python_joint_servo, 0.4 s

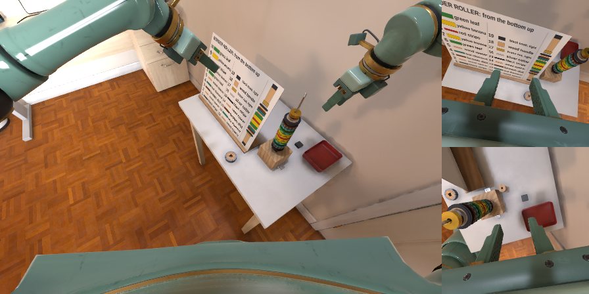R joints 116 66 -111 107 -113 87 -11, 493 -345 987, 16 7 -98, 41 -91 0, 42. L joints 91 28 -73 94 101 -75 -152, 579 12 1069, 35 -55 -76, -84 -54 0, 48. Torso joints 309. Base. Camera 146 -3 1330, 53 -2 -85, -5 -100 0
right.servo_j([2.026, 1.159, -1.945, 1.863, -1.966, 1.522, -0.187])
right.gripper.move(0.042)
left.servo_j([1.592, 0.497, -1.277, 1.645, 1.757, -1.307, -2.653])
left.gripper.move(0.048)
torso.move(0.309)
base.move(0.000, 0.000, 0.000)

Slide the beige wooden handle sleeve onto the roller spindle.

right.servo_j([1.908, 1.151, -2.000, 1.750, -1.812, 1.286, -0.714])
